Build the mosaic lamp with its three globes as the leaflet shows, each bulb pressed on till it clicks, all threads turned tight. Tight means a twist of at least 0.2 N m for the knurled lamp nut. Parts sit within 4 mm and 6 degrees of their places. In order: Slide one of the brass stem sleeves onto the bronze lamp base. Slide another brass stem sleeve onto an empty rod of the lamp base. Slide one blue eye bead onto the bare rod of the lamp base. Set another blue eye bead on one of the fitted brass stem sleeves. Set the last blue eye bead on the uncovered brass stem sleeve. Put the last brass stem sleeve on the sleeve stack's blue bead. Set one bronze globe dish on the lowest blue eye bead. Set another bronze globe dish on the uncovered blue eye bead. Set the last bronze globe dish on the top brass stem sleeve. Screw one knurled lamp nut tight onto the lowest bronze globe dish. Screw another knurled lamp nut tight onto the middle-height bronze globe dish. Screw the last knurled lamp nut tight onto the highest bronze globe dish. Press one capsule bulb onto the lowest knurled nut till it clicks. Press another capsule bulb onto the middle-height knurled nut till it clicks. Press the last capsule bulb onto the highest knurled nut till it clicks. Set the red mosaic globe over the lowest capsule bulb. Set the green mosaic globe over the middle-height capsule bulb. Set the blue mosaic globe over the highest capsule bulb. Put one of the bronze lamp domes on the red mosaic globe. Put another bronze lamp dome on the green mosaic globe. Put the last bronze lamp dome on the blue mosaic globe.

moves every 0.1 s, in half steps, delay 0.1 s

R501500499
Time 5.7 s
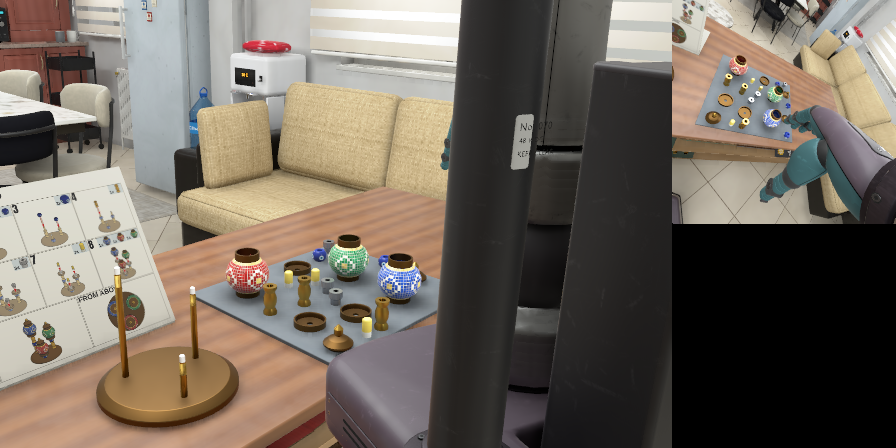C518 R551559498500600500455500589096t515488623i521606624m504606625r487607622l472604602e547466400

hold
Ri501500500r500489501l500498501
Ri502500500m501500500r500458494l502476507
Rm502500500r502436467l506446496
Rm502500500r503448447l507438468
Ri501500500r502475456l504462454
Rr501496479l502488462
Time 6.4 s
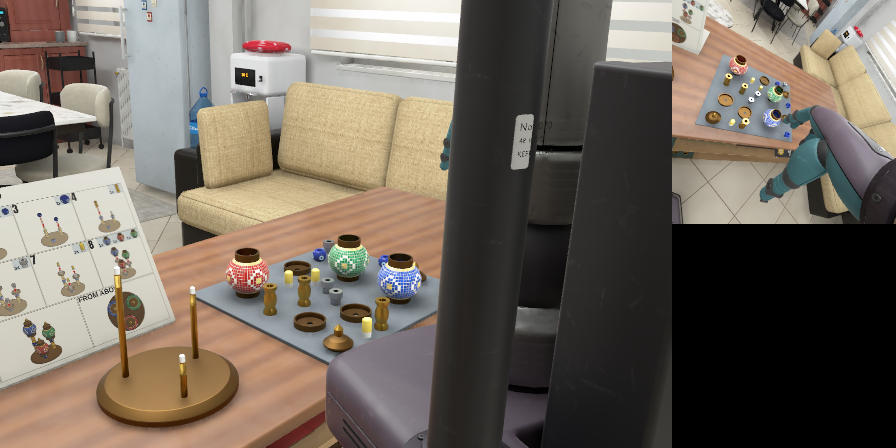C518 R551559498500600500455500589096t515488623i523606624m506606625r489543592l477551598e547466400

Rl500500484
Rr500501495l501500495
Rl500500498 B501496504
Rr500500498 B505487514
Rr500500499 B510475527
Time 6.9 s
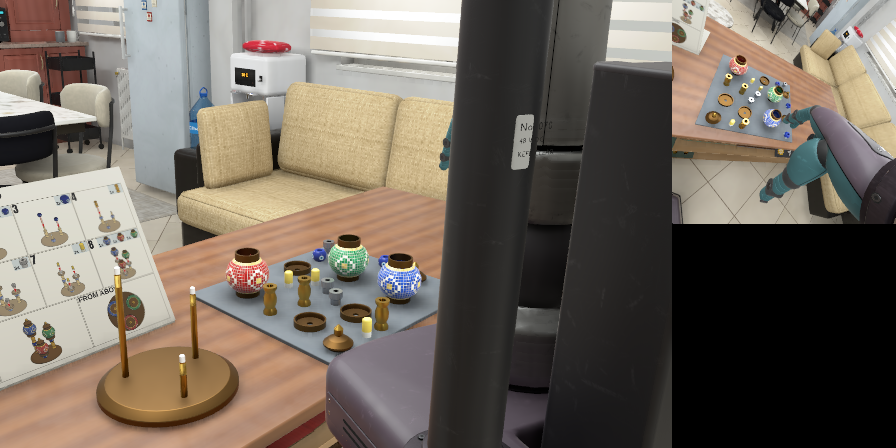C518 R551559498500600500455500589096t515488623i524605624m506606625r490540568l479539561e548466400

B515463539
Rr500501499 B519454550
B522448557
B524444561
B524444562
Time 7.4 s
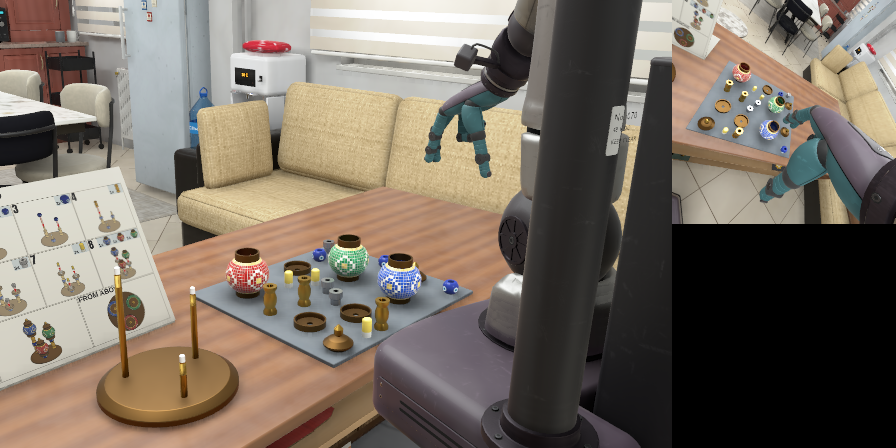C518 R548559512500600500443500582096t515488623i524605624m506606625r490540566l478539560e559466416

B523447559
B521452553
B517459545
B512469534
B507481521
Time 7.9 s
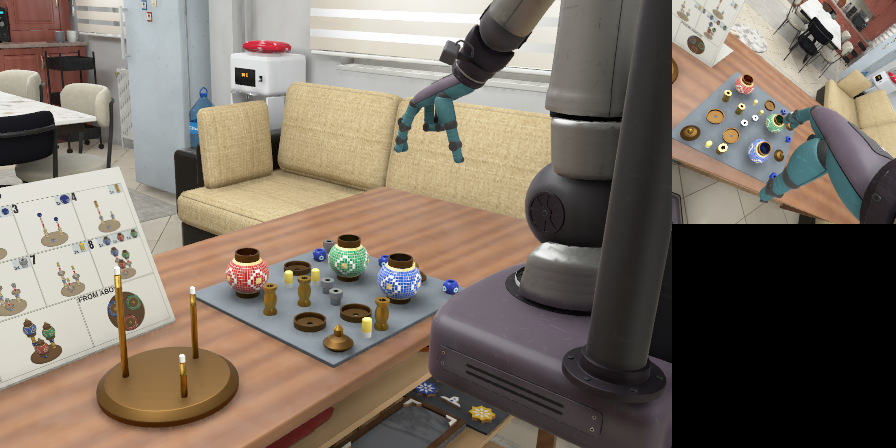C518 R538559534500600500425500566096t515488623i524605624m506606625r490540566l478539560e571466441

hold
hold
hold
hold
hold
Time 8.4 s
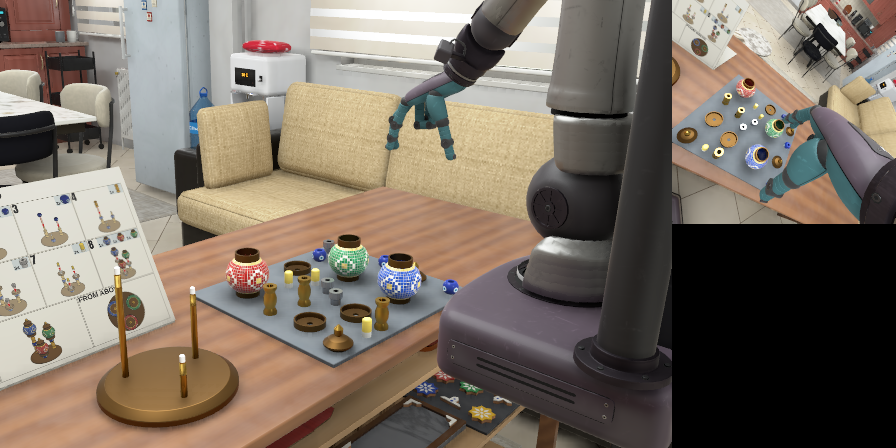C518 R536559537500600500423500563096t515488623i524605624m506606625r490540566l478539560e572466445

hold
hold
hold
R501504499
R501516499e500516500
R501534499e500534500
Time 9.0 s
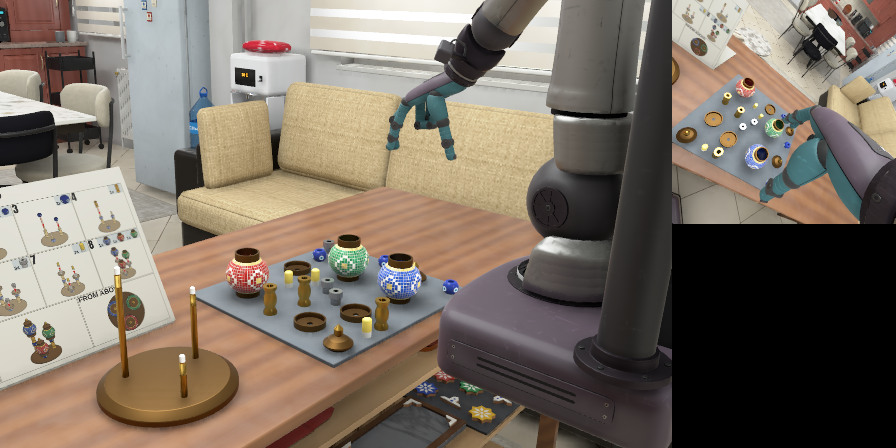C518 R536559537500600500423500563096t515488623i524605624m506606625r490540566l478539560e572466445

R500552500e499548501
R500562500e496554504
R501562501e496554504
R503558500e499554501
R501554499e500554500
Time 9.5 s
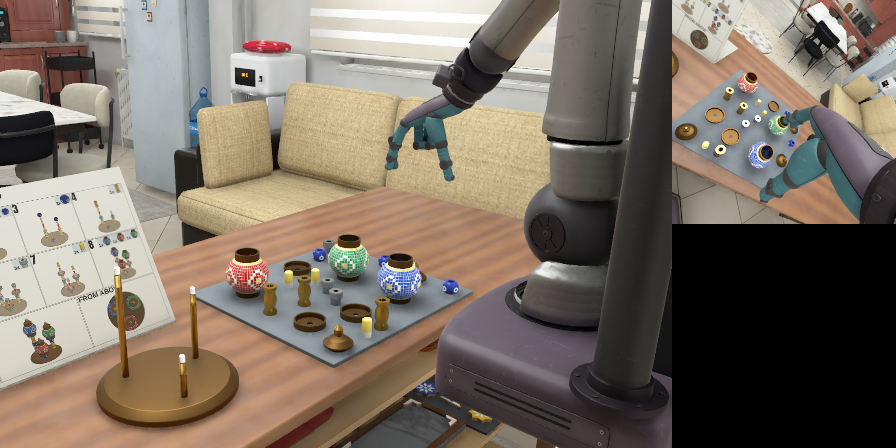C518 R536569537500600500423500563096t515488623i524605624m506606625r490540566l478539560e572475446

R501552499e501554499
R501552499e501554499
R501550499e501554499
R501540499e506554494
R500524500e506538494
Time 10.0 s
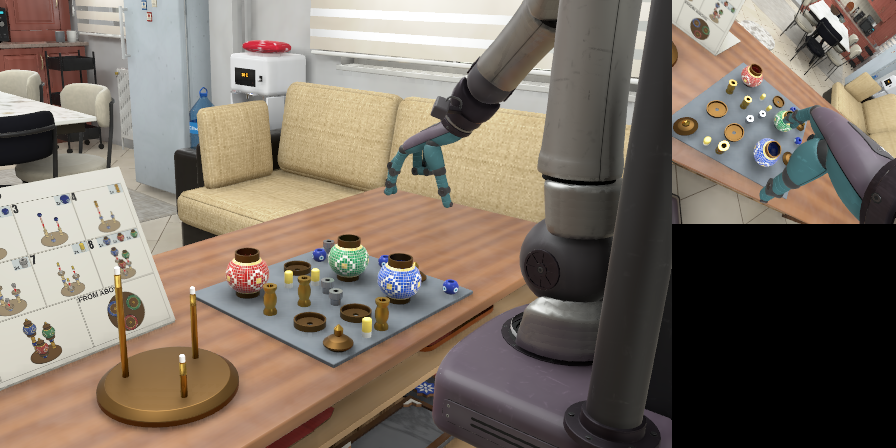C518 R536580537500600500423500563096t515488623i524605624m506606625r490540566l478539560e572486446

hold
hold
hold
hold
R497514494499506501500t500504501i500494501m500495500
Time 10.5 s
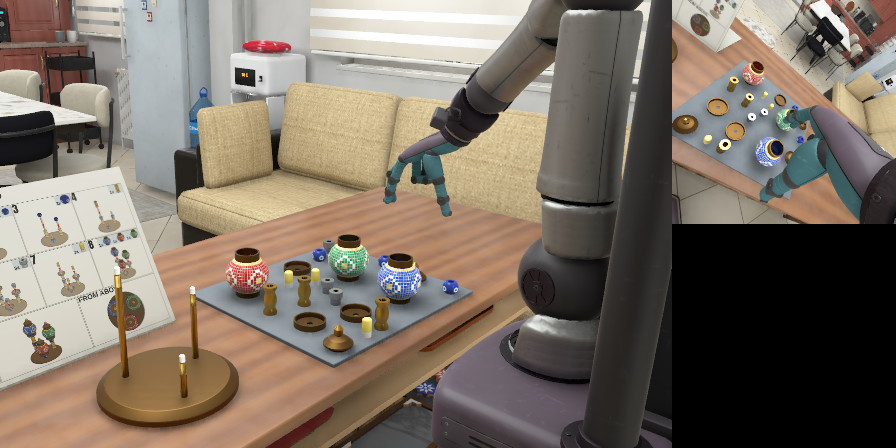C518 R536583537500600500423500563096t515488623i524605624m506606625r490540566l478539560e572491445

R491528492496512504500t500512501i500485501m500488500
R484546485492522509500t500511501i500486501m500488500
R480556483489530512500t500513500i500489500m500488500
R480558481488536513500t500512500i500489500m500488500
R481556482489540514500t500513500i500489500m500488500
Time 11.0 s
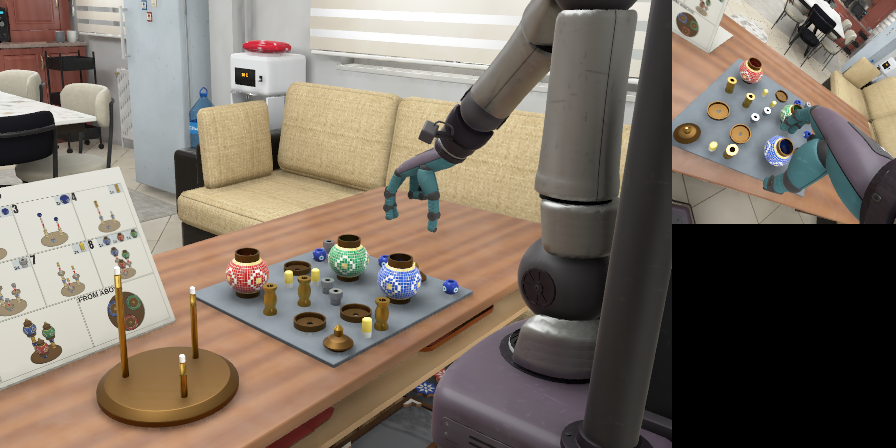C518 R533591535495600495432500573073t515502624i524589626m506592625r490540566l478539560e571491447

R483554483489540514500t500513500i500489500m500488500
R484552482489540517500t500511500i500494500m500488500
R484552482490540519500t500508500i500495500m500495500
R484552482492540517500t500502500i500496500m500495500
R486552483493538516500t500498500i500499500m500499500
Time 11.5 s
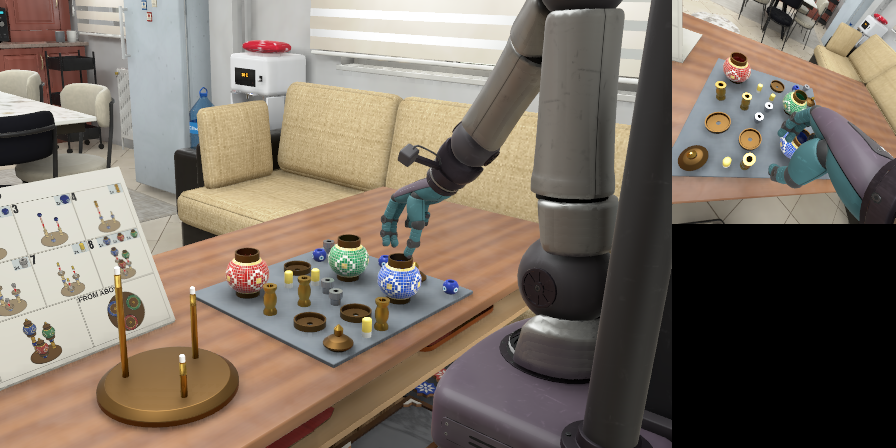C518 R529602531481598491455500589042t515519624i524576626m506576625r490540566l478539560e569491450

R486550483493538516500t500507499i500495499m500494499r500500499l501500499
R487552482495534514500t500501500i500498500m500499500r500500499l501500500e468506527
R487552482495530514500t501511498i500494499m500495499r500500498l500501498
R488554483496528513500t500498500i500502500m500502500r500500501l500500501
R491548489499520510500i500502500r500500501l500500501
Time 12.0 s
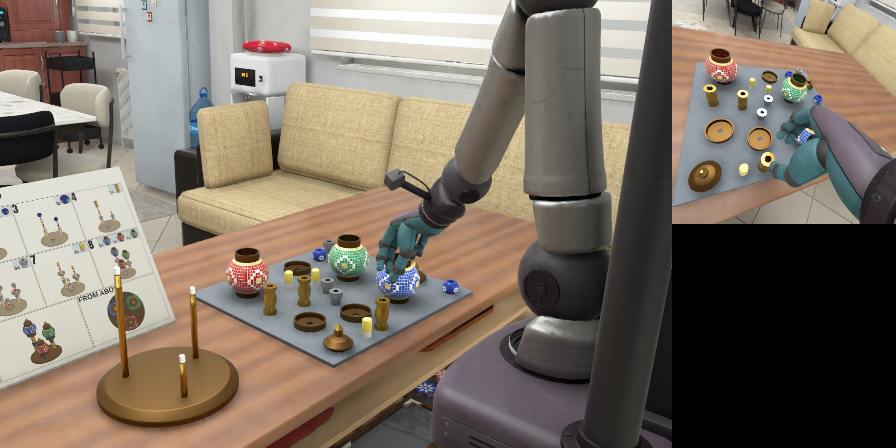C518 R525613527469595492478501598031t516524624i524570625m506571625r490540565l479539559e563492455

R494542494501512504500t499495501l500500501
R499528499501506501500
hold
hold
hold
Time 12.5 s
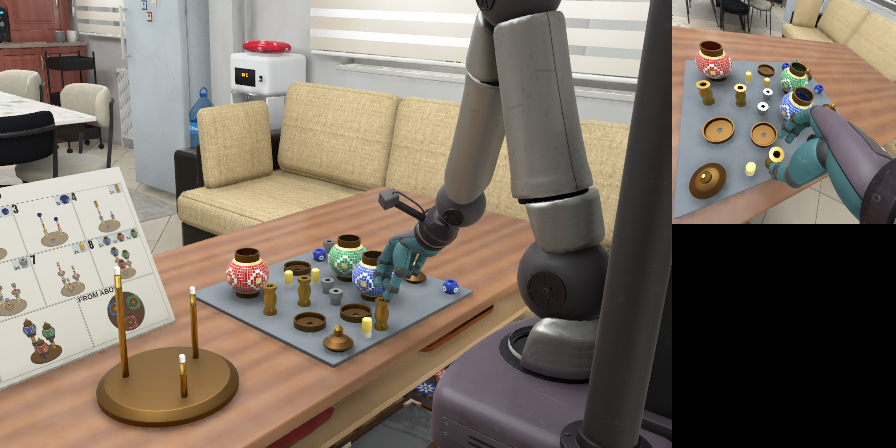C518 R523619526466594495485500599038t515520624i524573625m506574625r490540566l478539560e554495461

hold
R500514497
R499528496
R499544496501500501500
R501552499t500506500i500495500m500496500
R501550499
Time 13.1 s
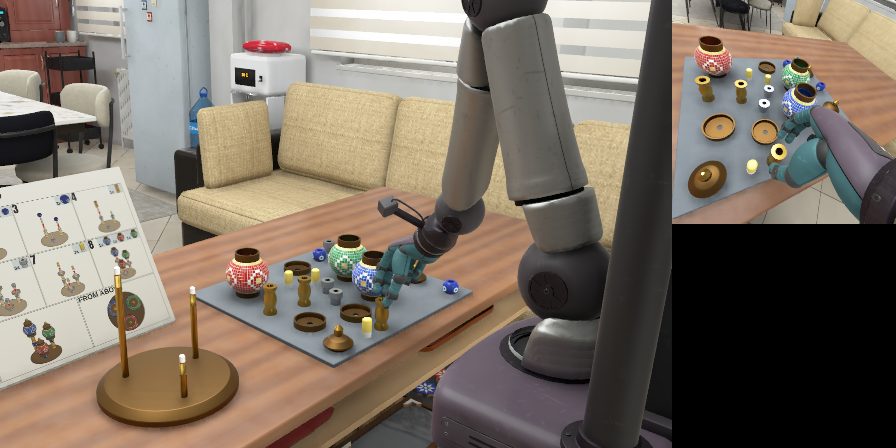C518 R523622526465594495485500599038t515520624i524573625m506574625r490540566l478539560e549497464

R503540500i500495500m500496500
R501524499t500504500i500495500m500496500
Rt500504500i500495500m500496500
Rt500504500i500495500m500496500
Rt500504500i500500499m500496500
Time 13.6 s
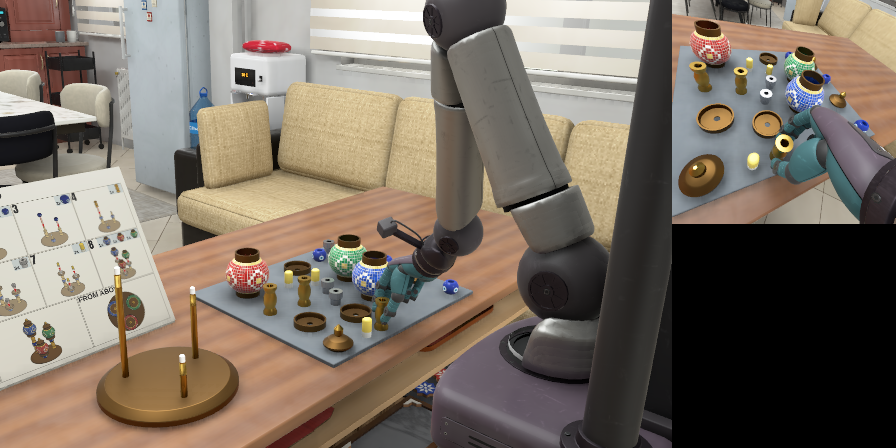C518 R523631526465594495485500599024t515527624i524566625m506567625r490540566l478539560e540502471

Rt500504500i500501500m500496500
R503500500t500500499i500499500m500501500
R503494500t500503499i499495500m500499499r500500499
R503482500t500507498i499494499m500497498r500500497l501500497
R493458496t500505499i499497499m500498499
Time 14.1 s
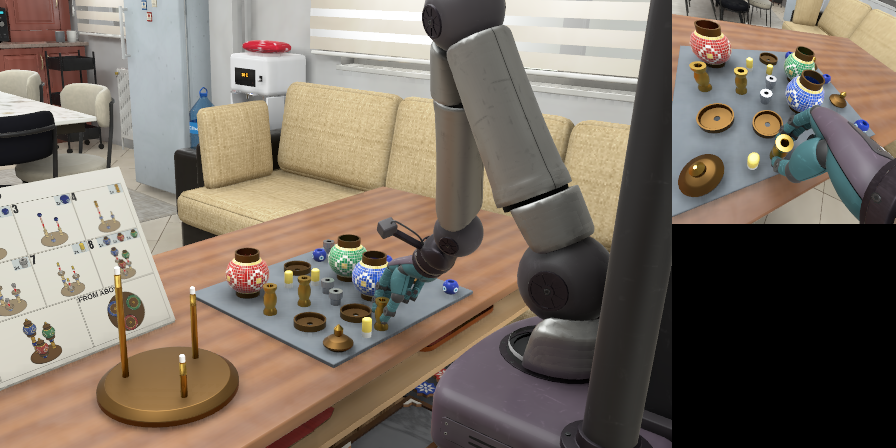C518 R523631526465594495485500599021t515529624i524565626m506565625r490540566l478539560e540502471

R477430486t501505499r500500497
R453416474500498500500t502506499i500497499m500499500r500500497l500500498
R429418462500496500500t502507499i500496499m500498500r500500497l500500498
R411430454t501508498i500495499r500500497l500500498
R407444449499494501500t501509498i499494499m500496499r500500497l501501498
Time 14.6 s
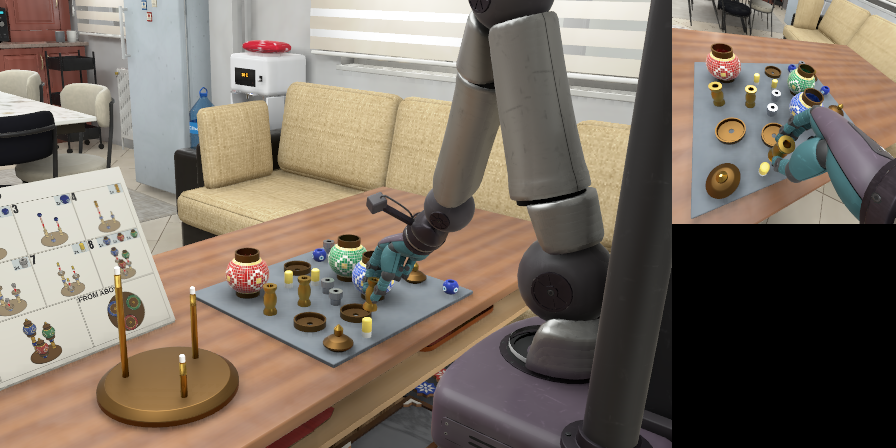C518 R517618523465594495484499599019t515530624i524565625m506565625r490540561l479539556e553495457

R409452448499494501500t501510497l501501498
R413458449499492501500i499493498r500501497l500501498
R411460451t501511497i499492498m500495499l500501498
R409460451500492500500m500495498
R400456445500492500500
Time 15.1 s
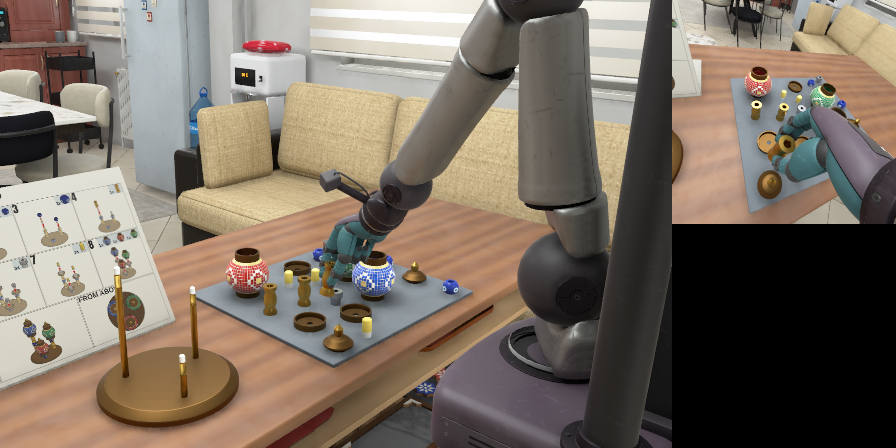C518 R498608513465593493481500598018t515531624i524564626m506564625r490541558l479541552e556493444

R394452443500490500500r499501499l500501499
R390448438499490501500
R389448440499490501500
R389448440500490500500r500502499
R389448440501490501500
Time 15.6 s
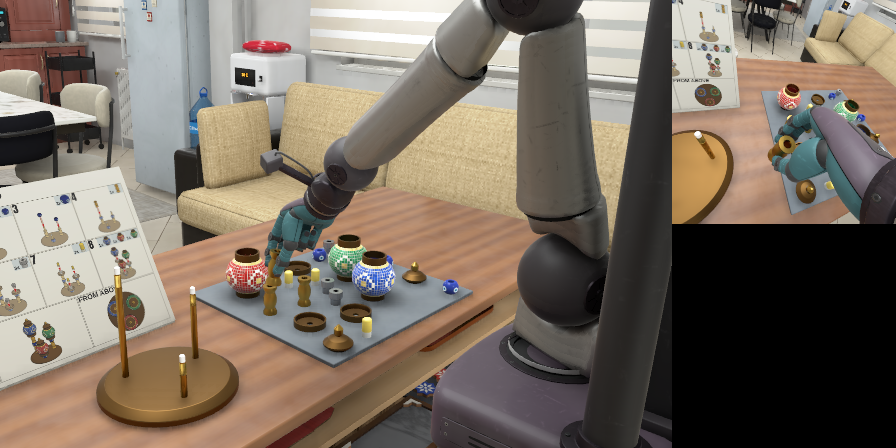C518 R476599501466594491475500597017t515531624i524563626m506564625r490542556l478542551e551495431

R390450438501490501500e473516468
R391450440499492501500e470516477
R390450441499492501500e464518479
R391448443499492501500e460520478
R390448441500492500500e456524480
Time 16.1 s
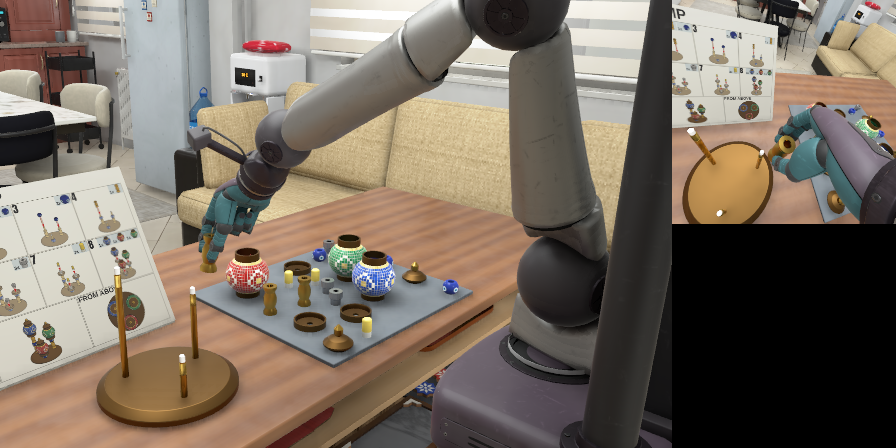C518 R452589488466594489469500595017t515531624i524563626m506564625r490543556l478542551e544498424

R391452440500494500500e452526481
R394456443500494500500e447530483
R409470451e449530484
R434488464
R461502479500498503500
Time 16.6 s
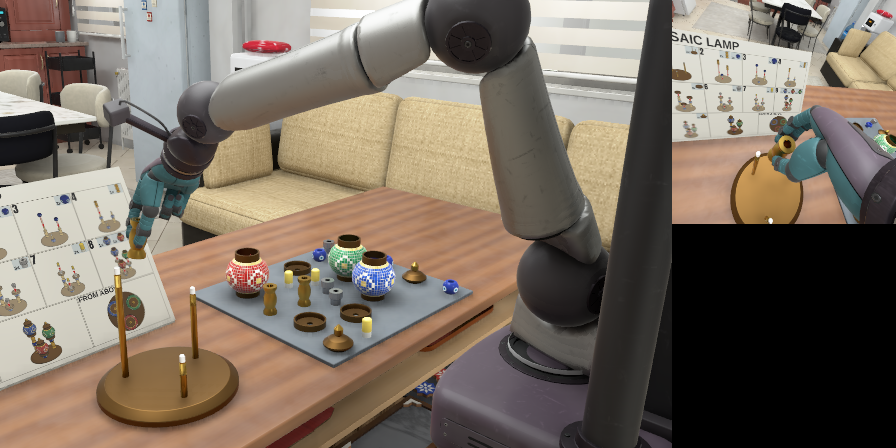C518 R430580476467594488464500593017t515531624i524563626m506564625r490543556l478542551e534504420

R484504490
R496502496
hold
R501498499500500500500
R503498500
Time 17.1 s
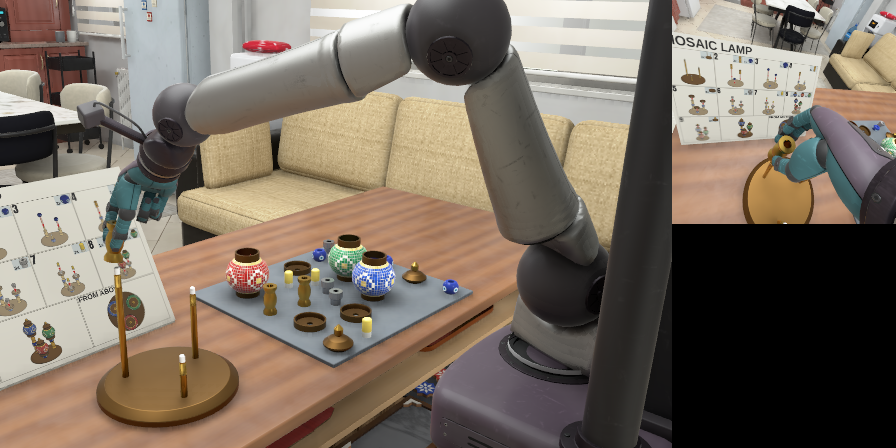C518 R425581474467593487464500593017t515531624i524563626m506564625r490543556l478542551e531506419

hold
hold
Rt502511497m500496499
R504496501
R506494500
hold
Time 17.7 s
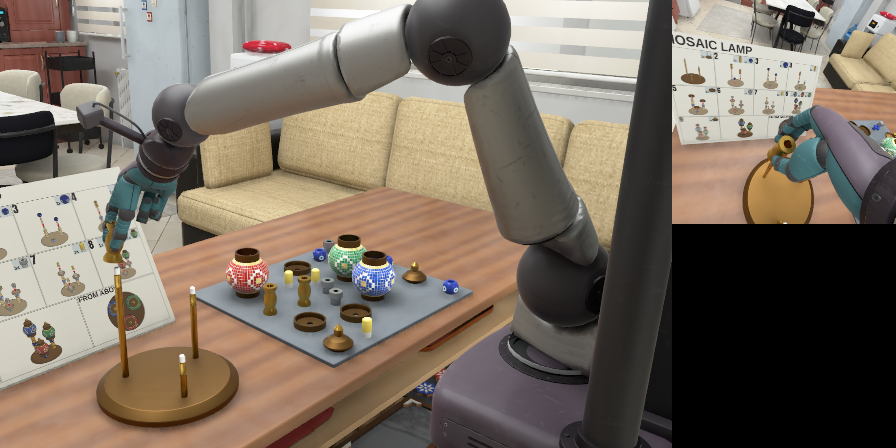C518 R425581474467593487464500593018t515531624i524563626m506564625r490543556l478542551e531506419

hold
hold
R503498500501500499500
R500500500503500497500
R499502499
R497504497504500496500
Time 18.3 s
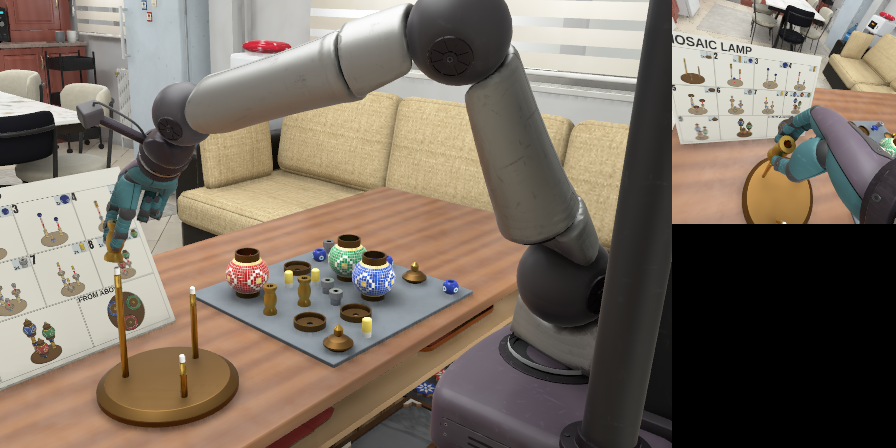C518 R425580473467594488464499593018t515531624i524563626m506564625r490543556l478542551e531506419

R499506499
R499508499506500497500
R500512500
R501518499
R503530500
